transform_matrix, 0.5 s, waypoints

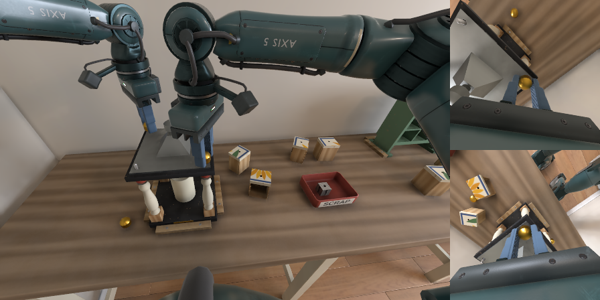R 393 -2 220, -1 0 -100, -89 45 1, 25. L 531 132 219, 0 1 -100, 85 53 1, 25. Base. Head -7 39. Camera 114 -10 457, 77 -9 -63, -12 -99 0
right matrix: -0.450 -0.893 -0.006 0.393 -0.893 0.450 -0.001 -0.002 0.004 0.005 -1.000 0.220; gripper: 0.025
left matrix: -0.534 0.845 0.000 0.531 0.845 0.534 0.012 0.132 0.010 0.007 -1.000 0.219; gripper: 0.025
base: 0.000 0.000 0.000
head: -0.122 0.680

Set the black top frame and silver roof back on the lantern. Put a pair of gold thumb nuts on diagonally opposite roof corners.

right matrix: -0.992 -0.125 -0.003 0.393 -0.125 0.992 -0.002 -0.002 0.003 -0.002 -1.000 0.216; gripper: 0.020
left matrix: 0.404 0.915 -0.001 0.531 0.915 -0.404 0.008 0.132 0.007 -0.004 -1.000 0.216; gripper: 0.019
head: -0.120 0.680
